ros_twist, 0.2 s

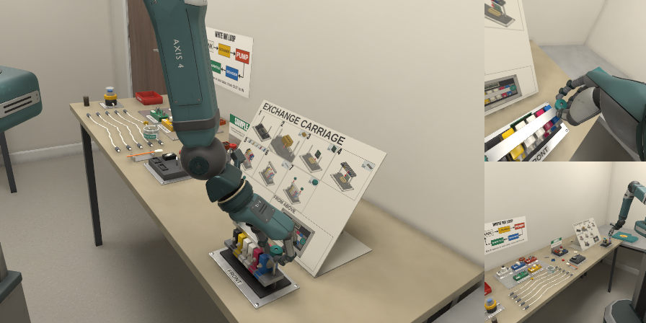R 92 -552 98, 30 -12 -95, -40 -92 -1, 12, tips 12 33 123, 29 62 125, 2 59 124. Base. Camera -479 -528 541, 90 8 -42, 12 -99 7

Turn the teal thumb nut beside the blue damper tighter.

twist: {linear: {x: 0.000, y: -0.001, z: -0.002}, angular: {x: 0.11, y: 0.36, z: 0.46}}
gripper: {position: 0.016}
thumb: {thumb_x: -0.020, thumb_y: -0.073, thumb_z: 0.016}
index: {index_x: 0.015, index_y: 0.063, index_z: 0.014}
middle: {middle_x: -0.015, middle_y: 0.042, middle_z: 0.011}
cmd_vel: {linear: {x: 0.000, y: 0.000}, angular: {z: 0.00}}
